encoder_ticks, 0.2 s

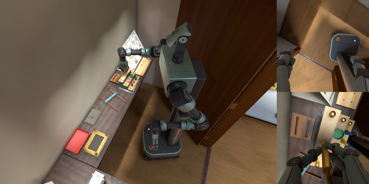R joints 1 40 106 43 -105 -159, 406 -401 196, -4 3 -100, -98 17 5, 1, tips 0 -9 145, 12 10 146, -12 8 146. L joints -43 8 126 1 -83 97, 187 281 73, 0 9 -100, 3 -100 -9, 126, tips 0 75 145, 12 -74 147, -12 -74 147. Torso joints 929. Base. Camera 370 817 1513, -5 -58 -81, -100 7 1
2056,2502,3252,2538,856,236,1,0,-9,145,12,10,146,-12,8,146,1563,2141,3480,2056,1099,3151,126,0,75,145,12,-74,147,-12,-74,147,929,0,0,2048

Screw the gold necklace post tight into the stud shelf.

2040,2526,3257,2567,887,559,0,0,3,139,12,0,142,-12,0,142,1563,2141,3480,2056,1099,3151,126,0,75,145,12,-74,147,-12,-74,147,929,0,0,2048
